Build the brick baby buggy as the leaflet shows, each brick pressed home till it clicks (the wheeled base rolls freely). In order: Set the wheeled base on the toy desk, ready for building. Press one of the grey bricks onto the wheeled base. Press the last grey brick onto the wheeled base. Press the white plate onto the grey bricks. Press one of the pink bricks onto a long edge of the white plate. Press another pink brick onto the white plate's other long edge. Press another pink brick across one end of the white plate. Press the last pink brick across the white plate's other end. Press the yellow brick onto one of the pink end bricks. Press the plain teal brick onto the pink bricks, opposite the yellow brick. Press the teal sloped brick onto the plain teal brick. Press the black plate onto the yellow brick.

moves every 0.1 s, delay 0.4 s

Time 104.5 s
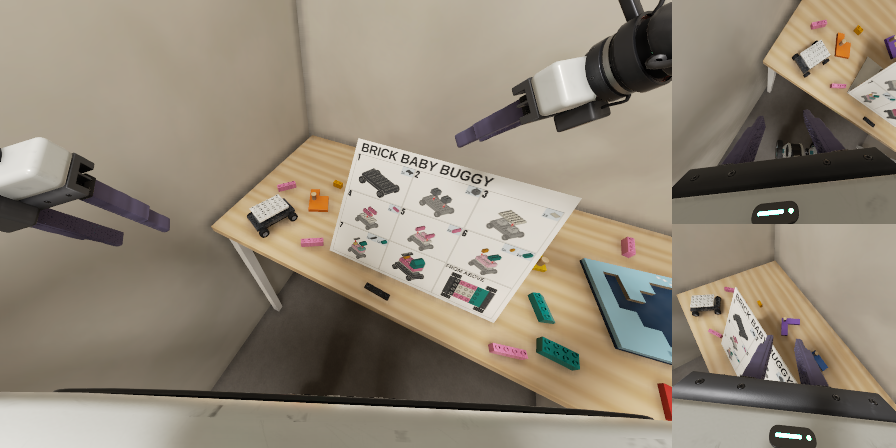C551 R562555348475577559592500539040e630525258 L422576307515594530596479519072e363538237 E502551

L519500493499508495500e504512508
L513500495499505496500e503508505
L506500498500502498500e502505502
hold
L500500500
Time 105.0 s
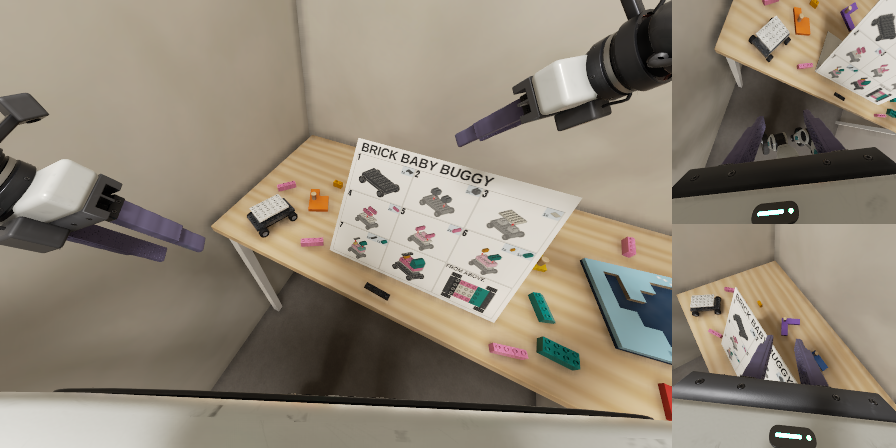C551 R562555348475577559592500539040e630525258 L438578301535591522593464500072e365552242 E502551

hold
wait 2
L500500504500499499500
L500501510500497498500e502504504
L500502518500495497500e504509508
L500503526500493496500e506512512
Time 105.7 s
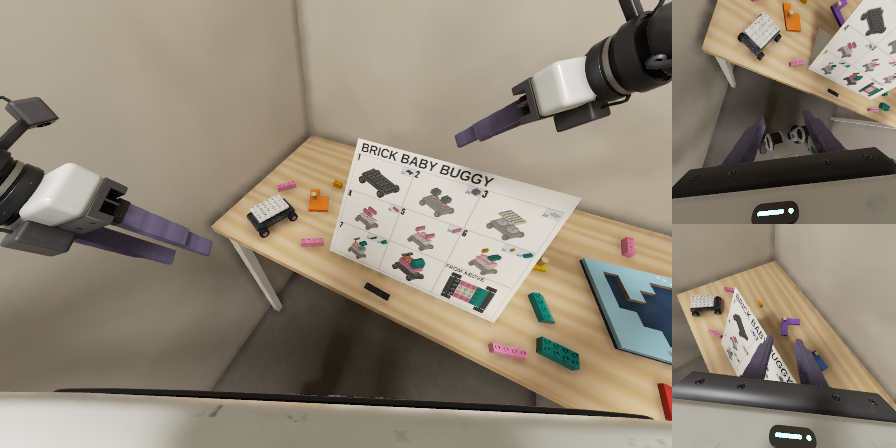C551 R562555348475577559592500539040e630525258 L441578300538590520592462497072e366554244 E502551

L500505533500492495500e507515513
L501508539500490494500e511517517
L503511545500489494500e514518522
L505516549499489495500
L508520552499489497500
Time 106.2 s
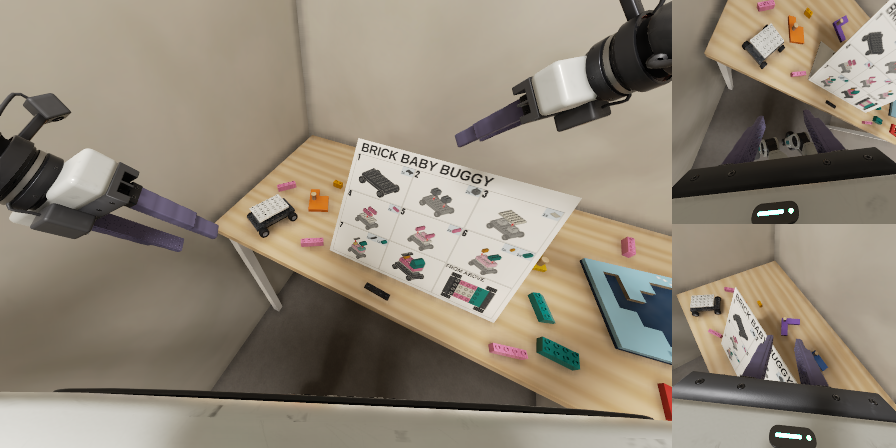C551 R562555348475577559592500539040e630525258 L441579310541588523590457505072e368558247 E502551

L512524553499489500500e523513533
L516527553499490502500e525508536
L518528553500491505500e528504538
L520527552501492509500e531500539
L520524550503494512500e533494538
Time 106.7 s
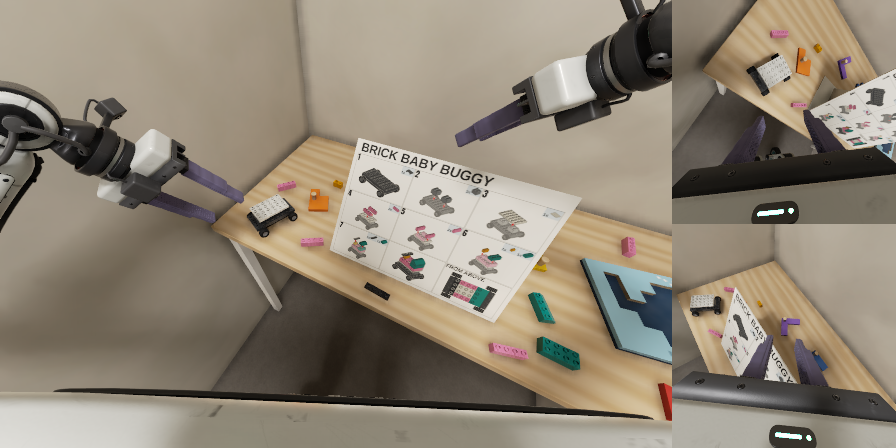C551 R562555348475577559592500539040e630525258 L444588335543585529583450524072e376567260 E502551

L518520547505495514500e533490536
L515514546507495516500e533485534
L512506544509496518500e533482531
L508498542510497518500e532480527
L504492539511498518500e530481522
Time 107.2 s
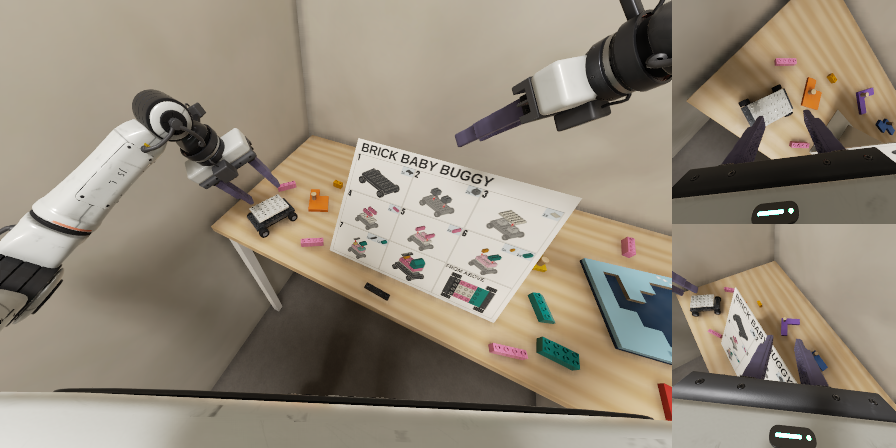C551 R562555348475577559592500539040e630525258 L454603363525591534586463535072e393568282 E502551

L501486536512498517500e526480518
L500482531512498515500e522481514
L499481526510499513500e520484511
L499483520508499510500e515488507
L499487514506499507500e509491504
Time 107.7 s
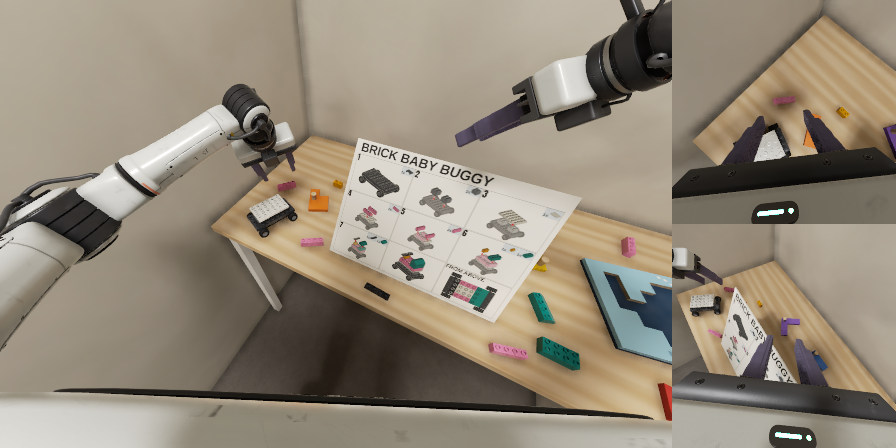C551 R562555348475577559592500539040e630525258 L459603386493587550592487536072e411558298 E502551

L499492507504500504500
hold
hold
hold
L500502501500500500505
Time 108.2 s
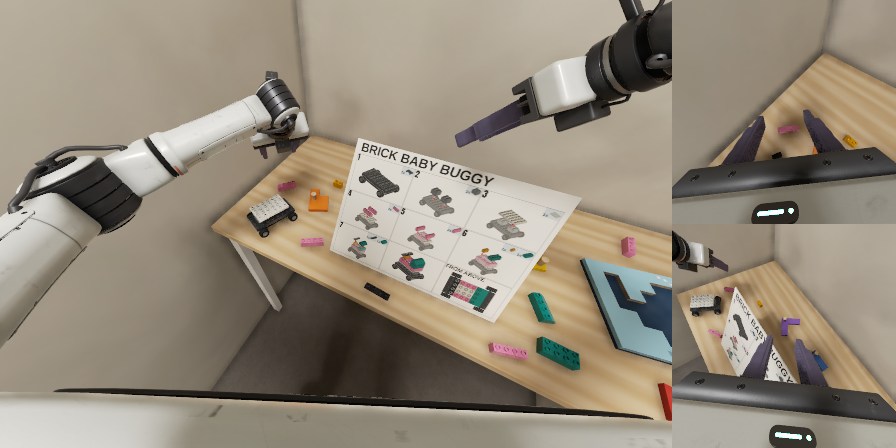C551 R562555348475577559592500539040e630525258 L458594398475575562593500537072e421550304 E502551

L500508500
L501517499
L501529498500501500500
L501540499
L499541500
